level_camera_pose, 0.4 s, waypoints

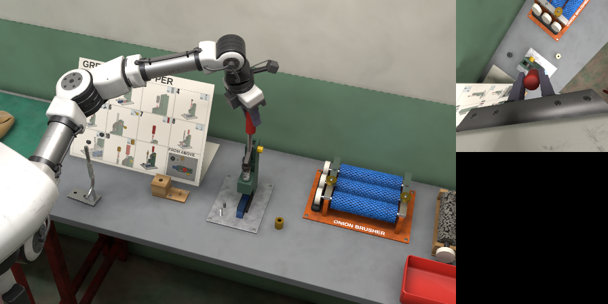R 67 987 1176, 25 96 14, 53 -1 -85, 26. Base. Camera 1291, 0 69 73, 100 -1 0
R517747544525596514553499415026 B500500500

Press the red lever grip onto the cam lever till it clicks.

R517753544525596514553499415000
